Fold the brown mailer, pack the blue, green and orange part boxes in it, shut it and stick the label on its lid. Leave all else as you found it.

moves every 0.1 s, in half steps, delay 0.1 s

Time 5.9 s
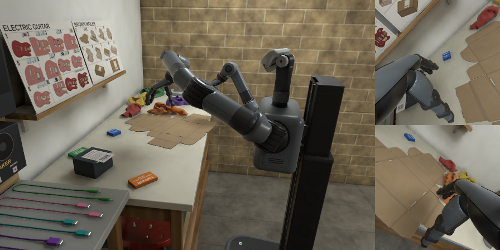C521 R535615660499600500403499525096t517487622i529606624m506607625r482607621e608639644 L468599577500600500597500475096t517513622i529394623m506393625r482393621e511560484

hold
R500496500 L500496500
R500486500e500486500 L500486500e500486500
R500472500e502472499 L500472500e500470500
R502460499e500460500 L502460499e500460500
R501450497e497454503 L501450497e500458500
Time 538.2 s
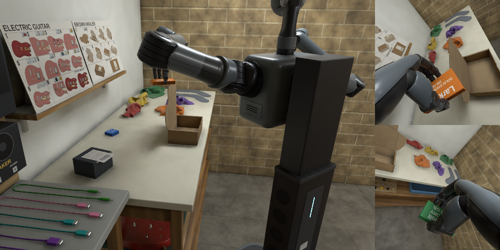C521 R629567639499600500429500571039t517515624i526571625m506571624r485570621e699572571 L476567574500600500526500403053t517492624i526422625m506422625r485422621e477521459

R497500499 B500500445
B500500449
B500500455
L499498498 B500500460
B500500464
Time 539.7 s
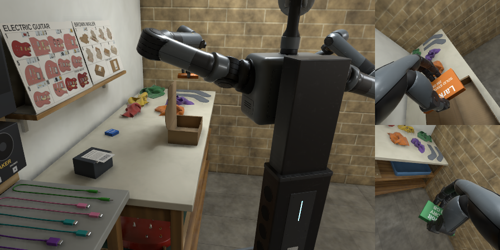C521 R667567624500600500452500588039t517515624i526571625m506571624r485570621e715571540 L504566607500600500497500400053t517492624i526422625m506422624r485422621e470523498

L574482569500506500500
L572486570500506500500
L562508554
L545536531502506499500
L511562496
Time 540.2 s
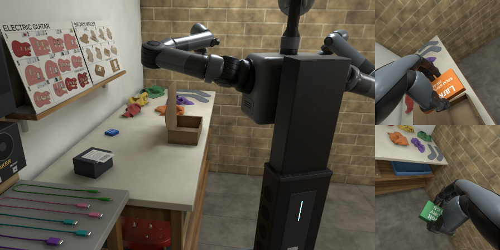C521 R667567624500600500452500588039t517515624i526571625m506571624r485570621e715571539 L522568623500600499491499400053t517492624i526422625m506422624r485422621e468535524

L480578469502504499500e491502452
L465584457e492494437
L465584457500502500500e495492440
L468586458500502500500
L469584460500502500500
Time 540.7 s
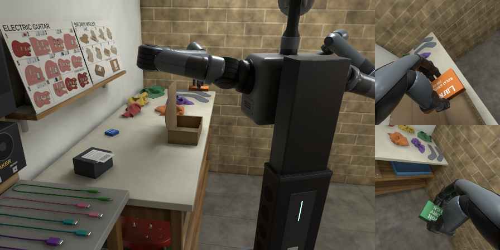C521 R667567624500600500452500588039t517515624i526571625m506571624r485570621e715571540 L514591613500600500489500401053t517492624i526422625m506422624r485422621e466534509

L467584461
L466584459500502500500
L466584459t500482499i500509499m500505499r500503499
L468584458500502500500
L468586458
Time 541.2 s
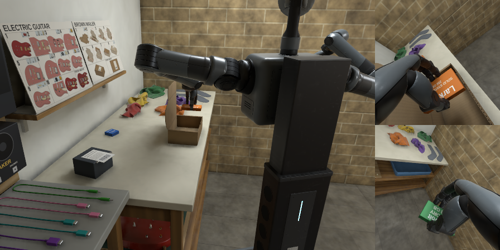C521 R667567624500600500452500588039t517515624i526571625m506571624r485570621e715571540 L505614601500600500487500401053t517492624i526422625m506422625r485422621e467534500

L469578462500502500500
L481548477
L493516492
hold
hold
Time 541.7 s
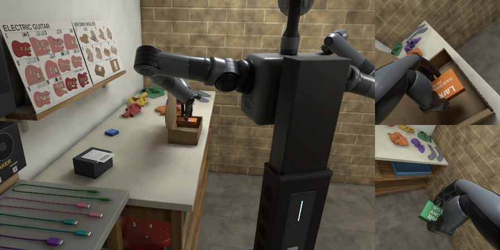C521 R667567624500600500452500588039t517515624i526571625m506571624r485570621e715571540 L501626596500600500486500401053t517492624i526422625m506422625r485422621e467536498

hold
hold
L501498504
hold
hold
hold
